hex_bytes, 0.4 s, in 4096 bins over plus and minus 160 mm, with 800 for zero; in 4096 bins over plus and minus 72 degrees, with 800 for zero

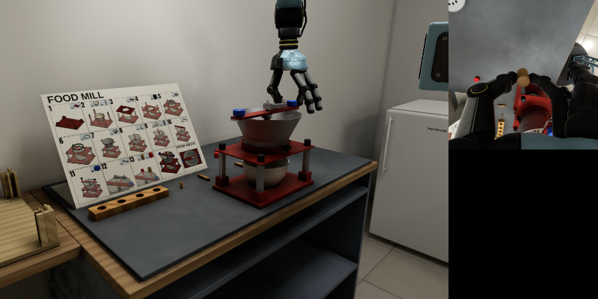R 211 182 1113, 4 100 -1, 79 -4 -62, 19, tips 0 -23 175, 30 95 176, 0 20 177, -30 94 176. Base. Camera 393, 0 29 96, 100 0 0

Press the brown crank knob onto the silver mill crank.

4539B85818048057A9F8B800800800800800800800800800800800800800800800
